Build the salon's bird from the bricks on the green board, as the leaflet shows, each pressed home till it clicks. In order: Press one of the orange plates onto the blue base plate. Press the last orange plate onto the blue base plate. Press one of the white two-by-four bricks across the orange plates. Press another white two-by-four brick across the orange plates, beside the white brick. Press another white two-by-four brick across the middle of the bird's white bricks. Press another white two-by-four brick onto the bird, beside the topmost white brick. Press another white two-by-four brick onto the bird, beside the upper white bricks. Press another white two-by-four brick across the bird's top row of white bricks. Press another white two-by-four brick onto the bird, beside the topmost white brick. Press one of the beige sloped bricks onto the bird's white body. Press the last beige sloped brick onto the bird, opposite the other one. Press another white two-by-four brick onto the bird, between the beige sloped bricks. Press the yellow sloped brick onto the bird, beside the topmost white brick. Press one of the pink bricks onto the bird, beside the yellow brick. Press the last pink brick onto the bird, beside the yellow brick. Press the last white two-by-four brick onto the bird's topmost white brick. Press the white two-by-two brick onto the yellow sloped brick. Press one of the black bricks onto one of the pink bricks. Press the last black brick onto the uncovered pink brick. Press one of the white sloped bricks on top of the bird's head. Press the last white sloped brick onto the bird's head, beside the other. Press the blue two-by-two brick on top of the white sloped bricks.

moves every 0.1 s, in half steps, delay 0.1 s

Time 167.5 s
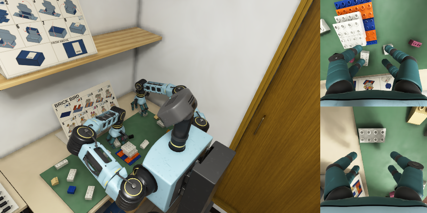C536 R494736551501600500577500436072t518456631i519544631m481544631r481456631e555664507 L465729458501600501421501438045t518530631i519469631m481471631r481528631e443654385

L415508438498538501500t500499500i500501500m500501500r500499500e464504438
L429508448498532501500i500501500r500501500e473508452
L443508458498526501500e481506462
L462506469498518501500
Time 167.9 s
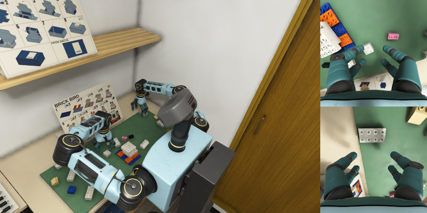C536 R494736551500600500577500436072t518456631i519544631m481544631r481456631e555664507 L450730448501600500410501457040t518528631i519471631m481473631r481527631e437655374

L476504479498510501500
Lr500501500
L495500493501502502500
hold
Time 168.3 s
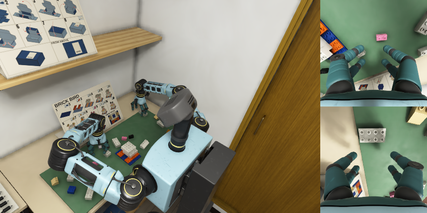C536 R494736551500600500577500436072t518456631i519544631m481544631r481456631e555664507 L446731445500600499407500463040t518528631i519472631m481472631r481528631e436655372

hold
hold
B500499500
B500491500
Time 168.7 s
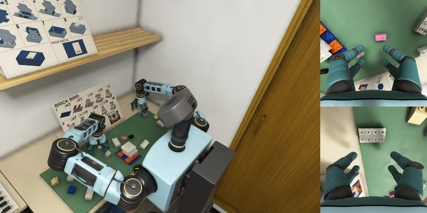C536 R494736551501600500577500436072t518456631i519544631m481544631r481456631e555664507 L446731445500600500407500464040t518528631i519472631m481472631r481528631e436655372

B499480500
B499473500
B499476500
hold
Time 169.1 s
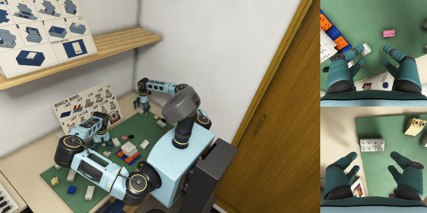C536 R501737559500600500577500436072t518456631i519544631m481544631r481456631e561664514 L452731453500600500407499464040t518528631i519472631m481472631r481528631e442655379

hold
R491492486502500499500
R494494489
R504500501
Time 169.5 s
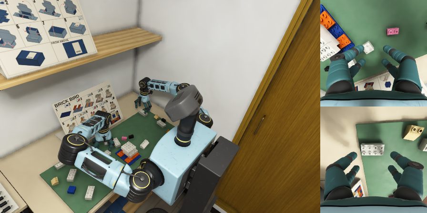C536 R500736558501600500577500436072t518456631i519544631m481544631r481456631e561664514 L451731451500600500407500464040t518528631i519472631m481472631r481528631e442655379

hold
hold
hold
hold
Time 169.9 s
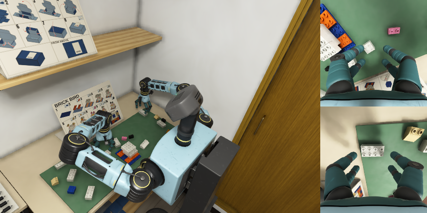C536 R501736559500600500577500436072t518456631i519544631m481544631r481456631e561664514 L452731453500600500407500464040t518528631i519472631m481472631r481528631e442655379

R499504496
R499514498
R497526499
R497534497
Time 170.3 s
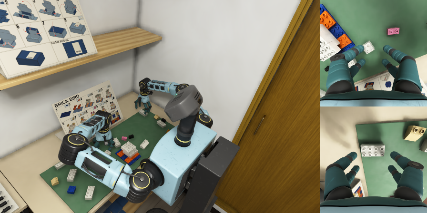C536 R500739559500600500577500436072t518456631i519544631m481544631r481456631e560665514 L452731453500600500407500464040t518528631i519472631m481472631r481528631e442655379

R497536497
R499534496
R501526496
R501518497t500505500i500494500m500494500r500505500
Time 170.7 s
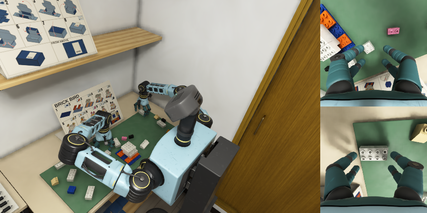C536 R500745559500600500577500436072t518456631i519544631m481544631r481456631e558668513 L452731453500600500407500464040t518528631i519472631m481472631r481528631e442655379

R501510497t500511500i500487500m500488500r500511500
R501504497t500511500m500488500r500511500
Rt500508500i500497500m500488500r500511499
Rt500499500i500501500m500489500r500512500
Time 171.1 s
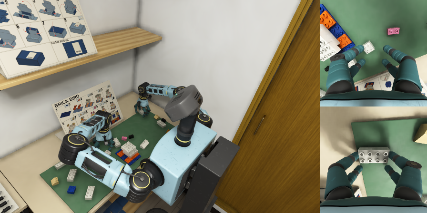C536 R500746559500600500577500436060t518463632i519539631m481532631r481467631e558669513 L452731453500600500407500464040t518528631i519472631m481472631r481528631e442655379

Rt500510498i500483498m500487497r500513497
Rt500521495i500466492m500475491r500525491
Rt500529492i500456485m500468485r500532485
Rm500476488r500524488
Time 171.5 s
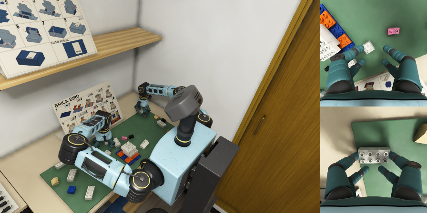C536 R500747559500600500577500436057t518465631i519538631m481507624r481492624e558669513 L452731453500600500407500464040t518528631i519472631m481472631r481528631e442655379

R503488497t501531491i500453482m500485493r500515493
R502478495m500488494
R501466491500498500500
R500460481500492500500
